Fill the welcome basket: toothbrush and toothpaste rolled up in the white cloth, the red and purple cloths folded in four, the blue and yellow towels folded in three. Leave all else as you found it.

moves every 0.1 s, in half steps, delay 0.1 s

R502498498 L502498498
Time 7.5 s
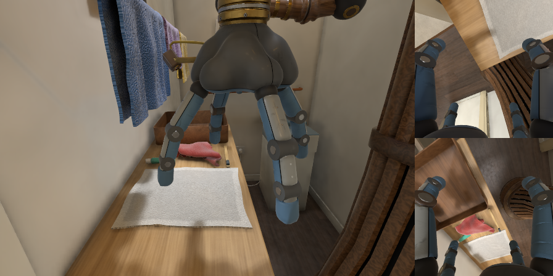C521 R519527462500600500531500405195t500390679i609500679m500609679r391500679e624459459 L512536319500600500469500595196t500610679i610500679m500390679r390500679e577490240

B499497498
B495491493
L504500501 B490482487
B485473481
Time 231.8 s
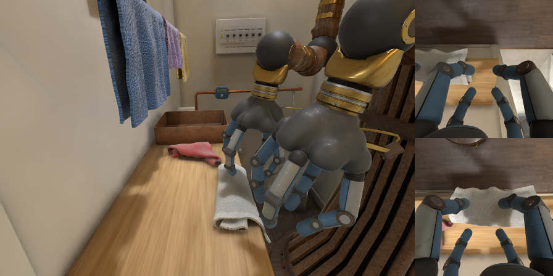C521 R523567371483599500430488430091t500445680i555500679m500555679r445500679e601499452 L530559318471596501567521429059t500539679i539500679m500461679r461500679e650496349

R481498482500500490500t500499500i501500500m500501500r499500500 L495484473497500493500
R488498487500500490500t500494500i506500500m500506500r494500500 L494484478
R489498492500500492500t500499500i501500500m500501500r499500500 L495488483498500498500
R491502494500500492500t500494500i507500500m500506500r494500500 L497488483500500498500
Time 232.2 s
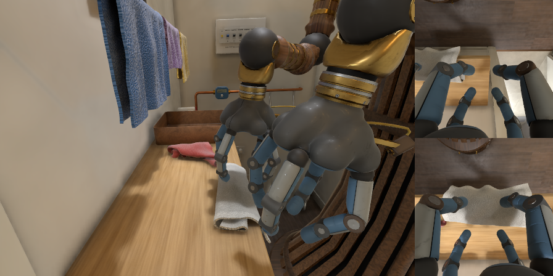C521 R519567367491600500429494430099t500441680i559500679m500559679r441500679e593497447 L529556312474597500568518429059t500539679i539500679m500461679r461500679e645497348

R492508498499500494500t500499500i502500500m500502500r498500500 L497490485500500498500
R494512499499500494500t500494500i507500500m500507500r493500500 L498492487
R496514499t500498500i501500500m500502500r498500500 L500492490498500498500
R496510499499500496500t500493500i506500500m500506500r494500500 L500492492
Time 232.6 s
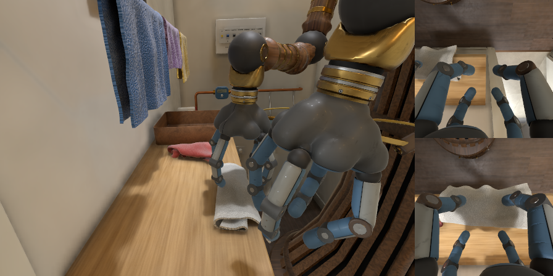C521 R518570366495600500428497430109t500436680i564500679m500564679r436500679e589495445 L528555309476597500568517429059t500539679i539500679m500461679r461500679e642498347

R498508500t500493500i507500500m500507500r493500500 L499494494
hold
hold
hold
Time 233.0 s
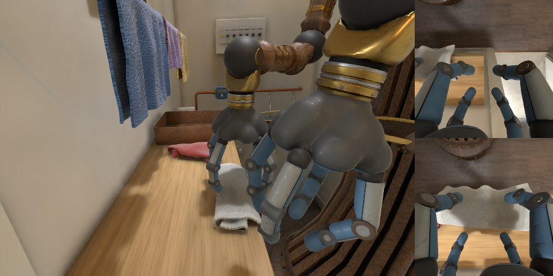C521 R518571366497600500428498430122t500429680i571500679m500571679r429500679e588495445 L528554308476597500568517429059t500539679i539500679m500461679r461500679e641498347

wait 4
L503498505
hold
hold
hold
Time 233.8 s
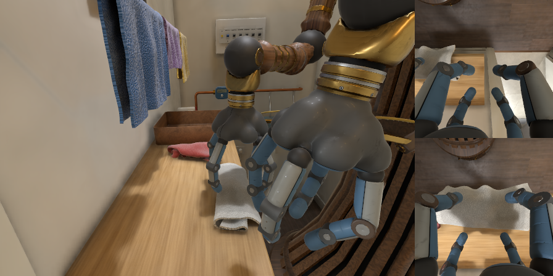C521 R518571366497600500428498430122t500429680i571500679m500571679r429500679e589495445 L528554308476597500568517429059t500539679i539500679m500461679r461500679e641498347

R500500502t500498500i502500500m500502500r498500500
R498504502500500498500t500497500i503500500m500503500r497500500
R496506501501500496500t500496500i504500500m500504500r496500500
R496506501
R498506502499500496500t500496500i504500500m500504500r496500500
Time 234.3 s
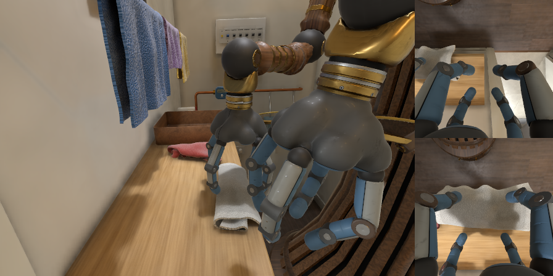C521 R516572366499600501428499430129t500425680i574500679m500574679r426500679e587494444 L528554308476597500568517429059t500539679i539500679m500461679r461500679e641498347

R498506500499500496500
R496508501t500496500i505500500m500505500r495500500
R498510502500498498500
R502510502
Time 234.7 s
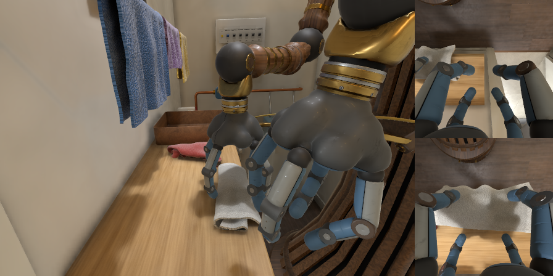C521 R515574366501600500429501430138t500421680i579500679m500579679r421500679e584493442 L528554308476597500568517429059t500539679i539500679m500461679r461500679e641498347

R502512500498500498500i501500500
R502514500
R502514502
R504514503500500500500
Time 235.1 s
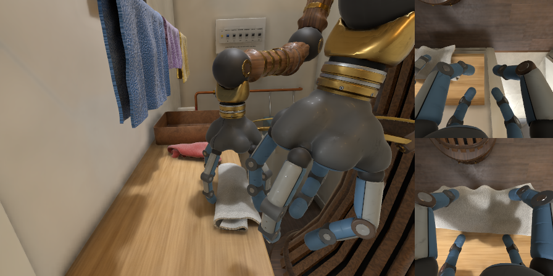C521 R516577366503600500429502430139t500421680i579500679m500580679r420500679e584493442 L528554308476597500568517429059t500539679i539500679m500461679r461500679e641498347

R502512502t500501500i499500500m500499500r501500500
R502508502500500498500t500503500i495500500m500496500r504500500
R502504502t500502500i498500500m500499500r501500500
R502502500t500500499i499500500m500499500
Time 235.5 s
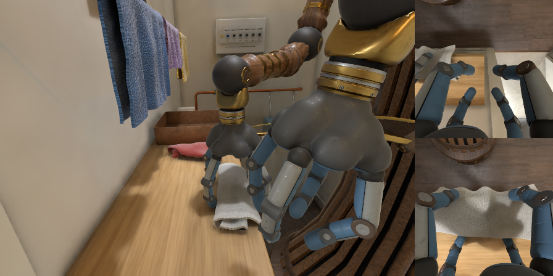C521 R516580366503600500429503430137t500422680i577500679m500578679r422500679e583493441 L528554308476597500568517429059t500539679i539500679m500461679r461500679e641498347

Rt500504500i494500500m500493500r506500500
R502502502t500507499i489500499m500488499r511500499
Rt500506500i492500500m500491500r509500500
Rt500509499i489500499m500488499r513500499
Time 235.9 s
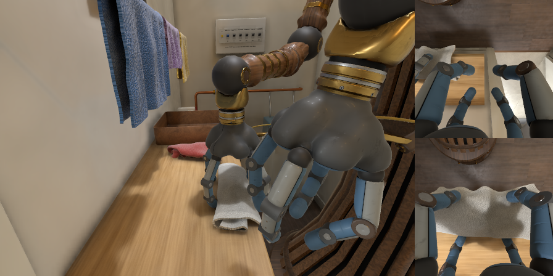C521 R515580366503600500429502430124t500428679i570500679m500571679r428500679e583493441 L528554308476597500568517429059t500539679i539500679m500461679r461500679e641498347

Rt500510499i488500499m500487499r513500499
Rt500510499i488500499m500487499r513500499
R502500502t500509499i490500499m500489499r510500499
Rm500494500
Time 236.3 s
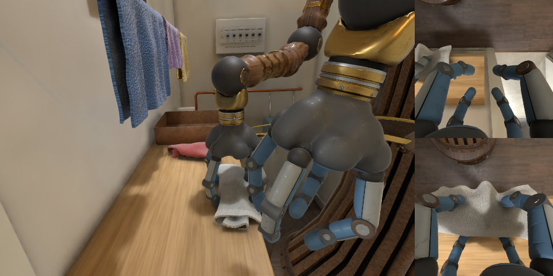C521 R515580366503600500429503430101t500439678i558500678m500559678r442500678e583493441 L528554308476597500568517429059t500539679i539500679m500461679r461500679e641498347

Rt500504500i497500500r503500500
Rt500500501i501500501m500501501r499500501
Ri504500501m500503501r496500501
Rt500498501i505500501m500504501r495500501
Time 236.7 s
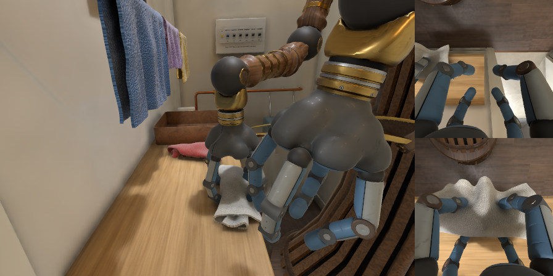C521 R515580366504600500429503430093t500443678i555500678m500555678r445500678e583492441 L528554308476597500568517429059t500539679i539500679m500461679r461500679e641498347

R500500502500500498500i501500501m500501501r499500501
Rt500500501
Rt500504499i494500499m500495499r506500499
Rt500508498i489500498m500490498r511501498
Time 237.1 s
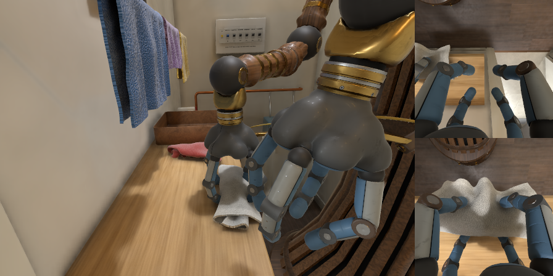C521 R515580366504600500429503430095t500441679i557500679m500556678r443499679e582492441 L528554308476597500568517429059t500539679i539500679m500461679r461500679e641498347

Rt500509498i487500497m500487497r513501497
Rt500508499i489500498m500489498r510500498
R502498502t500507500i492500499m500492499r508500499
Rt500506499i493501499m500493499r506500499
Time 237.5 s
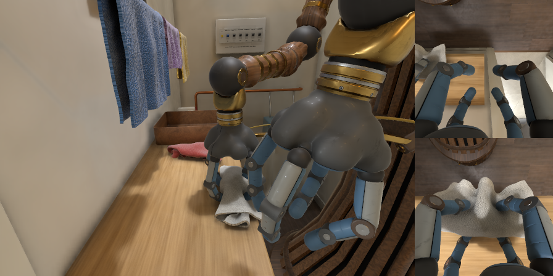C521 R515580366505600500429504430073t500452677i544499677m500544676r457500676e582492441 L528554308476597500568517429059t500539679i539500679m500461679r461500679e641498347

Rt500506499i493501499m500493499r506500499
Rt500506499i492501499m500492499r506500499
Rr506500499
Rt500505499i493502498m501492498r506500499
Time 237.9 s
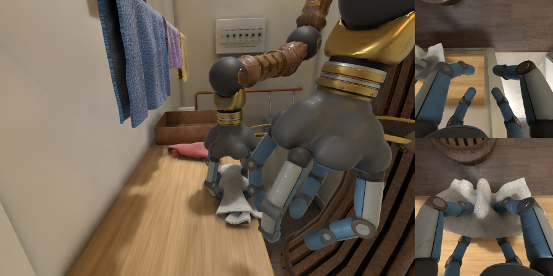C521 R515580366505600500429504430065t500457677i541498677m499541677r460501676e582492441 L528554308476597500568517429059t500539679i539500679m500461679r461500679e641498347

Ri493502498r507499499
Rt500504500m501493499
Ri495502499m501494499r505499499
Rt500502500i497502500m501496500r503499500
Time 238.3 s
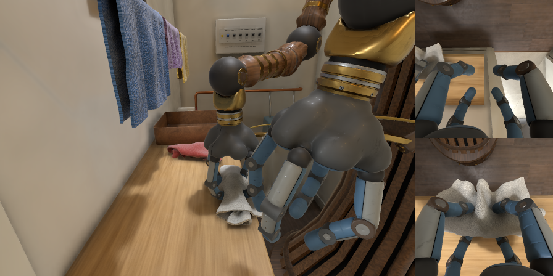C521 R515580366505600500429504430061t500458677i539498677m499539677r462501677e582492441 L528554308476597500568517429059t500539679i539500679m500461679r461500679e641498347

Ri498502500m501497500r502499500
Rt500501500i499502500m501498500r501499500
Ri500502500m502499500r500499500
Rt500500501m502500500
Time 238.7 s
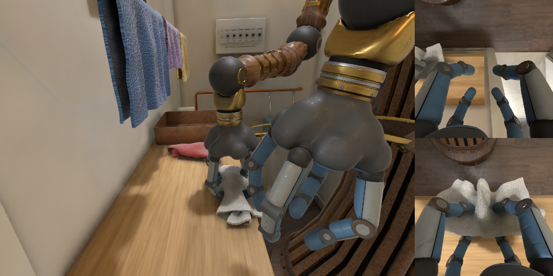C521 R515580366505600500429504430062t500458678i539498677m498540678r461501678e582492441 L528554308476597500568517429059t500539679i539500679m500461679r461500679e641498347

Rt500503500i496502500m502496499r504499499
Rt500506498i491502498m501491497r509499497
Rt500507498i490502497m501489497r511499497
Rt500507498i490502497
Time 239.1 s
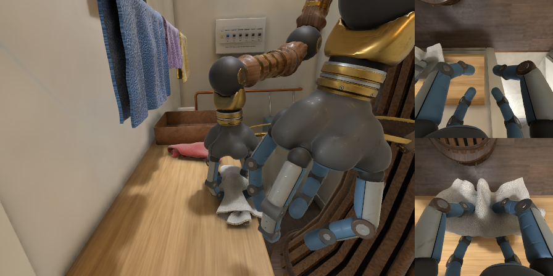C521 R515580366505600500429504430059t500460678i537499678m499538678r462501677e582492441 L528554308476597500568517429059t500539679i539500679m500461679r461500679e641498347

Rm501491497
Rt500506498i492501497m501492497r510498497
R500498502498500500500t500507498i492501497
hold
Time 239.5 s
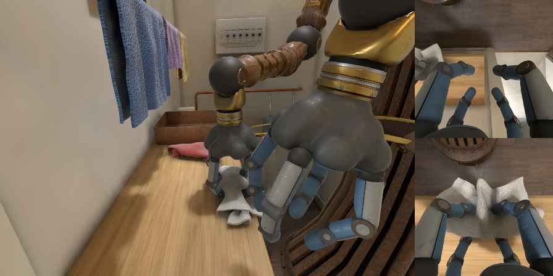C521 R515580366505600500429504430050t500463677i534499676m499533676r466501677e582492441 L528554308476597500568517429059t500539679i539500679m500461679r461500679e641498347

R502500502500500500500t500504499i494501499m501495499r505499499
Rt500503499i495501499m501495499r504500499
Rt500503499i495501499
Rt500503499i495501498r503500499
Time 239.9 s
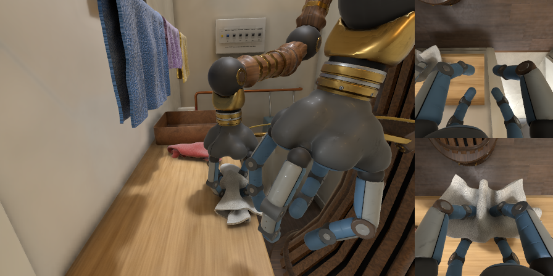C521 R515580366505600500429504430041t500468676i529499676m499528675r473500675e582492441 L528554308476597500568517429059t500539679i539500679m500461679r461500679e641498347

Ri495501498m501496498r503500499
R504498503t500503500m501496499
hold
R502498502i495501499m502495499
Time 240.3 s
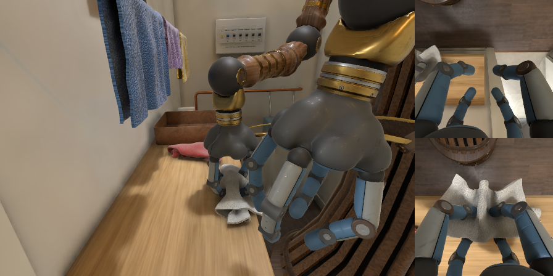C521 R515580366505600500429504430039t500469676i529499676m498528676r473500675e582492441 L528554308476597500568517429059t500539679i539500679m500461679r461500679e641498347

Rt500503499i494501498r504500499
Rm502495498
Rt500504499i494501498m502495498
Rm502494498r504499499
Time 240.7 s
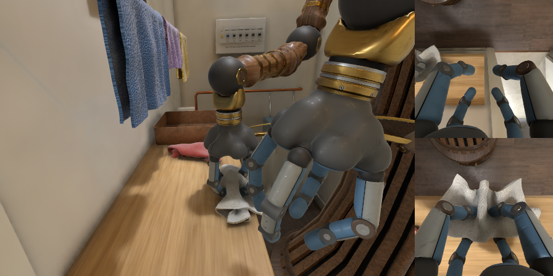C521 R515580366505600500429504430038t500470676i528499676m498527676r474501675e582492441 L528554308476597500568517429059t500539679i539500679m500461679r461500679e641498347

Ri494501498
Ri493501498r505499499
Rt500503499m502494498
R502498502t500504499
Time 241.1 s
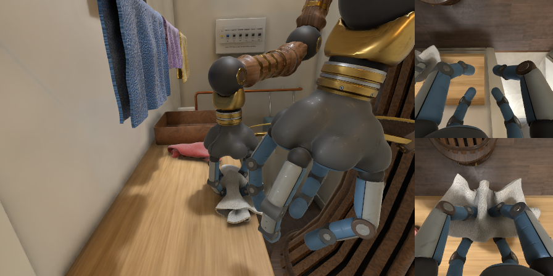C521 R515580366505600500429504430036t500471677i527499677m498526676r475501676e582492441 L528554308476597500568517429059t500539679i539500679m500461679r461500679e641498347

R502496502i493501497r505499498
R500492502i492501497m502493497
R498490502t500504499r506499498
R496488501
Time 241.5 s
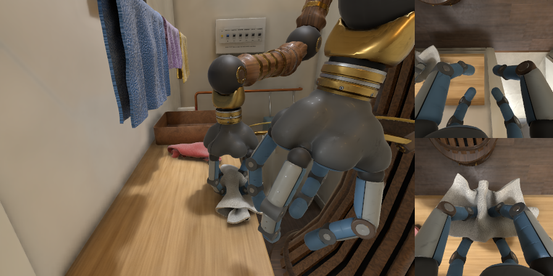C521 R514579366505600500429504430034t500472677i526498676m498525676r475501676e582492441 L528554308476597500568517429059t500539679i539500679m500461679r461500679e641498347

R496486501t500504498
R496484501t500505498i492502497m502493497r506499497
R493482503
R491480504
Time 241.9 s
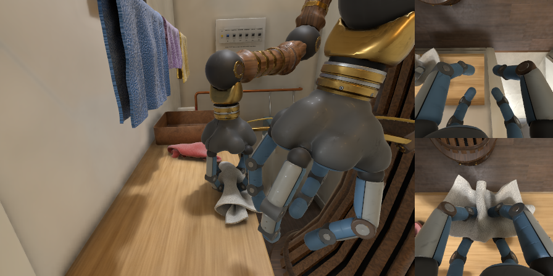C521 R513575366505600500429504430032t500473677i525499676m498525676r476501676e581492441 L528554308476597500568517429059t500539679i539500679m500461679r461500679e641498347

R491478506500502502500
R491480506r506499498
R493484505500500502500
R495488503
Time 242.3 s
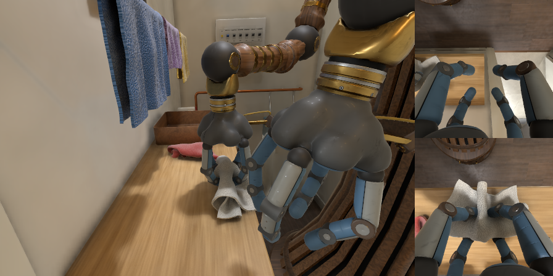C521 R510572367504600500428503430032t500473677i525499676m497525676r476501676e580492441 L528554308476597500568517429059t500539679i539500679m500461679r461500679e641498347

hold
hold
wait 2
R506504501500498500500
R510510500
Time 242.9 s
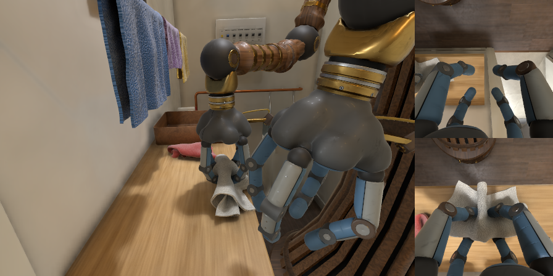C521 R511572367504600500429503430032t500473677i525499676m497525676r476501676e580492441 L528554308476597500568517429059t500539679i539500679m500461679r461500679e641498347

R513516498500498500500
R515518499500496500500
R515516499500496500500
R513514498498496500500
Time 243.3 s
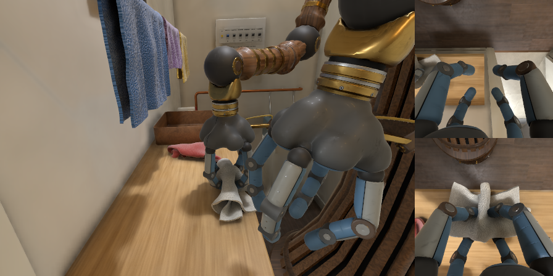C521 R513576366504600500430503428032t500473677i525499676m497525676r476501676e581492441 L528554308476597500568517429059t500539679i539500679m500461679r461500679e641498347

R510514500498496500500
R508512502500496500500
R506508501500496500500
R506508501
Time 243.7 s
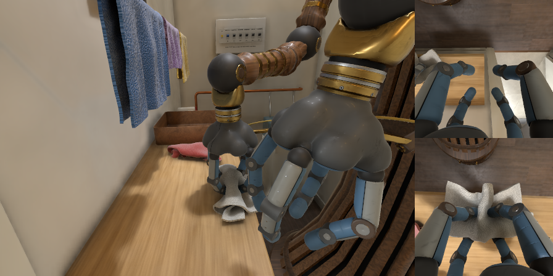C521 R514579366505600500433503426032t500473677i525499676m497525676r476501676e582492441 L528554308476597500568517429059t500539679i539500679m500461679r461500679e641498347

R506508501500498500500
R505506503500498500500
R504504503500498500500
hold
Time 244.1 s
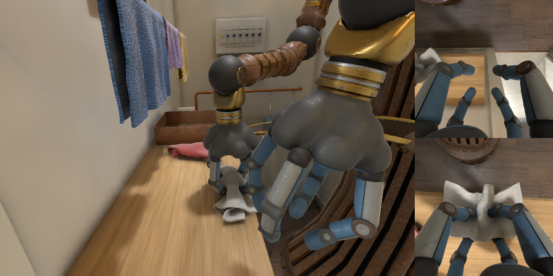C521 R515580366505600500434503425031t500474676i525499676m496524676r476501676e582492441 L528554308476597500568517429059t500539679i539500679m500461679r461500679e641498347

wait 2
Rt500500499i498501499m504498500r501499499
R504504503t500494501i506501501m504507502r493499501
Rt500490502i512502502m504512503r487499502
Rt500491502i512502502m504514503r487499503
